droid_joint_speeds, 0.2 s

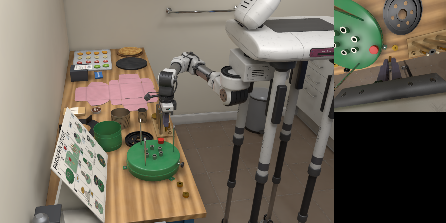R joints 74 93 -76 140 -77 97 -113, 543 -23 913, 0 -1 -100, -1 -100 1, 9. Torso joints 579. Base. Camera 802 1393 1768, -16 -86 -48, -98 18 1

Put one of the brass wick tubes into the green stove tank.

[-0.78, 0.19, -0.02, -0.31, 0.08, -0.09, 0.49, 1.00, 0.000, 0.000, 0.000, 0.00]
